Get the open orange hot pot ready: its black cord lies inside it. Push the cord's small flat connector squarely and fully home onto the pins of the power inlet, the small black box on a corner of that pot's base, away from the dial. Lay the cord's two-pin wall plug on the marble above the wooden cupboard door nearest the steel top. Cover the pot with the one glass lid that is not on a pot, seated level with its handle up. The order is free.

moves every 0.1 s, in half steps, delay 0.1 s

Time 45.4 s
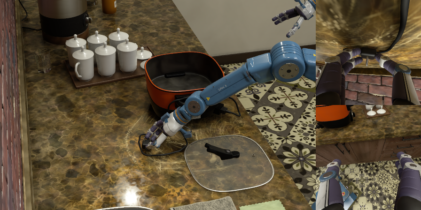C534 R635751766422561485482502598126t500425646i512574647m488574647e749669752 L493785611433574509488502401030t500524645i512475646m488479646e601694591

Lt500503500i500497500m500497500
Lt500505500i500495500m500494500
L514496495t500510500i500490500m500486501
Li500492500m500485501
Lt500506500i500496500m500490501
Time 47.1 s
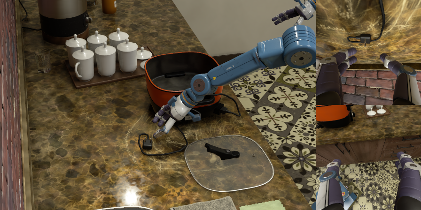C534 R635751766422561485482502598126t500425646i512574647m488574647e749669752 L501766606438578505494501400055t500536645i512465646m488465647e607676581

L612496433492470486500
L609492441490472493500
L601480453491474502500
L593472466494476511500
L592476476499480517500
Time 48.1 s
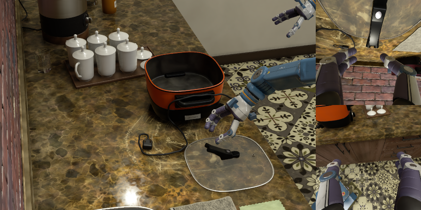C534 R635751766422561485482502598126t500425646i512574647m488574647e749669752 L547762590435573481529501404055t500536645i512465646m488465647e625674541

L532512479
L518502481499498499500
hold
hold
L505496485
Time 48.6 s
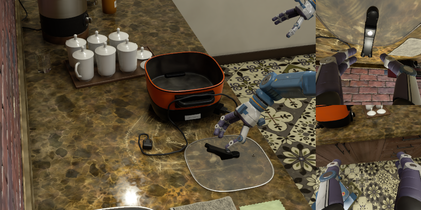C534 R635751766422561485482502598126t500425646i512574647m488574647e749669752 L553766589436574479531500405055t500536645i512465646m488465647e625680537

hold
L509506483t500496500i500503500m500503500
L515524484499500499500t500484497i500512498m500512498
L516538485t500494499i500504499m500505499
L518544487t500481495i500516497m500516497
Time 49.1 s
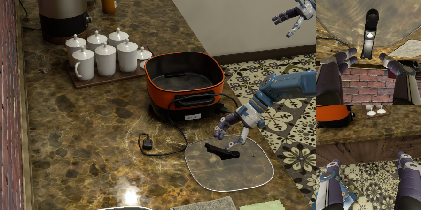C534 R635751766422561485482502598126t500425646i512574647m488574647e749669752 L554769589436574479531500405048t500532645i512468646m488467646e624680538

L516542488t500506501i500497501m500497501
L513536488t500506502
L509524486t500511503
L506510486
hold
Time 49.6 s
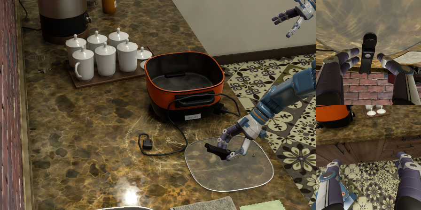C534 R635751766422561485482502598126t500425646i512574647m488574647e749669752 L556780589436574479531500405044t500531645i512470646m488470646e619680545

hold
Lt500488500i500511501m500512500
Li500511501
Lt500488500i500511501m500512500
Lt500495500i500513500
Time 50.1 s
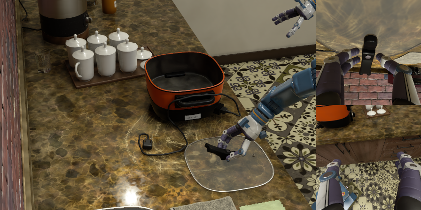C534 R635751766422561485482502598126t500425646i512574647m488574647e749669752 L556780589436574479531500405033t500524646i512473647m488476647e619679545

Lt500500499i500507499m500499500
Li500508499
Lt500498499i500504498m500503499
Lt500484495i500513496m500515496
Lt500471487i500524490m500524491
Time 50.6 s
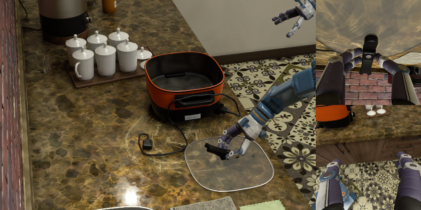C534 R635751766422561485482502598126t500425646i512574647m488574647e749669752 L556779590436574479531500405026t500521645i512478647m488478647e619680545

L505498485499500499500t500464479i500531486m500531486
L505498485
Li500529487
Lt500466480
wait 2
L506476483
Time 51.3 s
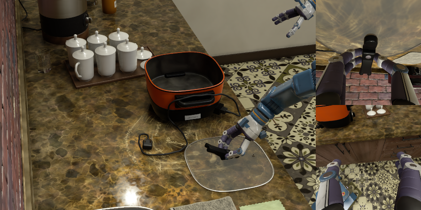C534 R635751766422561485482502598126t500425646i512574647m488574647e749669752 L556780589436574480530500405021t500518645i512481646m488479647e619680545

L504452483499496501500
L488424481498494504500
L475408482499494501500
L465396483500494500500
L460392486500492500500
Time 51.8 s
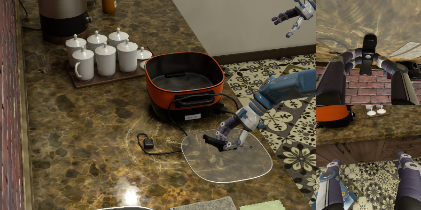C534 R635751766422561485482502598126t500425646i512574647m488574647e749669752 L552768589436574477533500406021t500518644i512481647m488479647e624678540

L461392484500492500500
L464394487500492500500
L468396489500492500500
L465396494500494500500
L464404520500496500500
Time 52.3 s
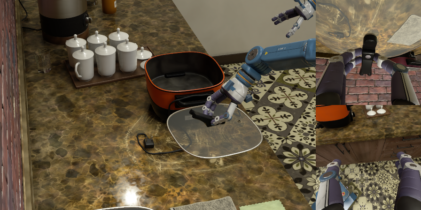C534 R635751766422561485482502598126t500425646i512574647m488574647e749669752 L541741587438574474540500408021t500518644i512481647m488479647e631661547

L467420550
L475448582500500500500
L483474603500504500500
L488488611500506500500
L490494610501508501500
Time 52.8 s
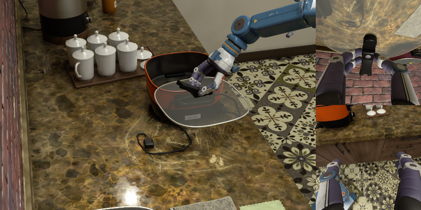C534 R635751766422561485482502598126t500425646i512574647m488574647e749669752 L531724604439575473541500409021t500518644i512481647m488479647e633646577

L491496611501508501500
L491498609500508500500
L491496609500508500500
L491496609501508499500
L491496611501508499500
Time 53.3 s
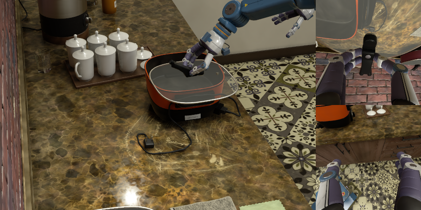C534 R635751766422561485482502598126t500425646i512574647m488574647e749669752 L526724635438575477535500406021t500518644i512480647m488479647e632648607

L494498606500506500500
L494502597501506501500
L495508586503506500500
L498520569500506500500
L503534551499504499500
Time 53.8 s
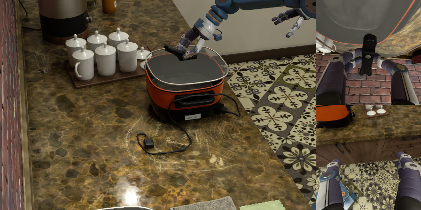C534 R635751766422561485482502598126t500425646i512574647m488574647e749669752 L523726664437575481529500404021t500518644i512480647m488479647e629662627

L508540536499502499500
L510534523499502499500
L514520509
hold
hold
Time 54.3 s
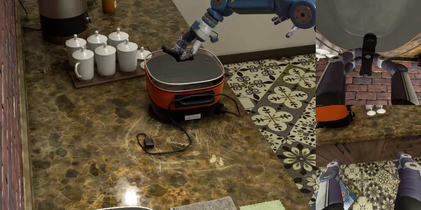C534 R635751766422561485482502598126t500425646i512574647m488574647e749669752 L521734676437576482527499404021t500518644i512480647m488479647e626673635

hold
hold
hold
L518512487
L516512485
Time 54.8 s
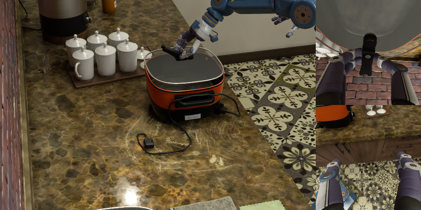C534 R635751766422561485482502598126t500425646i512574647m488574647e749669752 L521734676437575482527500404021t500518644i512480647m488479647e626673635

Lm500531486
hold
hold
L522522485499500496500
L523530484502498493500
L522532485
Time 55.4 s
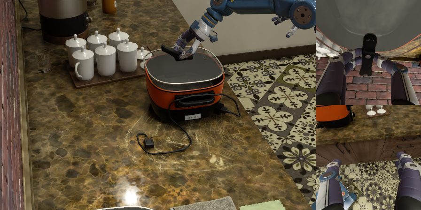C534 R635751766422561485482502598126t500425646i512574647m488574647e749669752 L521734676437576483527500404021t500518644i512480647m488479647e625673635

L519528485
L520526487
L519520488
L519516488
L518518487t500474487i500522491m500524490
